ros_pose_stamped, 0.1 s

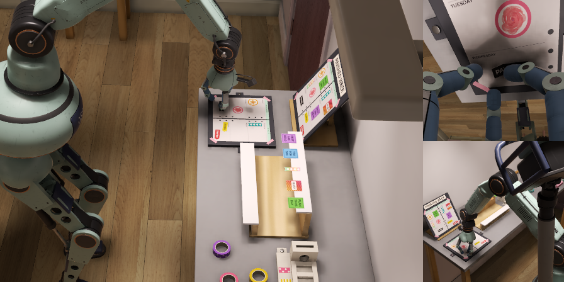R 490 80 29, -4 18 -98, -71 -70 -10, 29, tips 0 -23 146, 19 11 145, -19 12 147. Base. Camera 421 -1556 1467, 2 71 -70, 100 0 4
pose: {position: {x: 0.4900, y: 0.0800, z: 0.0289}, orientation: {x: -0.920, y: 0.379, z: 0.054, w: 0.077}}
gripper: {position: 0.0286}
thumb: {thumb_x: 0.0000, thumb_y: -0.0227, thumb_z: 0.1463}
index: {index_x: 0.0186, index_y: 0.0111, index_z: 0.1448}
middle: {middle_x: -0.0193, middle_y: 0.0117, middle_z: 0.1467}
base: {forward: 0.0000, left: 0.0000, turn_left: 0.000}

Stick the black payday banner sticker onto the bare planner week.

pose: {position: {x: 0.4920, y: 0.0747, z: 0.0408}, orientation: {x: -0.926, y: 0.367, z: 0.042, w: 0.075}}
gripper: {position: 0.0375}
thumb: {thumb_x: 0.0000, thumb_y: -0.0197, thumb_z: 0.1463}
index: {index_x: 0.0296, index_y: 0.0191, index_z: 0.1508}
middle: {middle_x: -0.0173, middle_y: 0.0097, middle_z: 0.1467}
base: {forward: 0.0001, left: -0.0001, turn_left: 0.000}
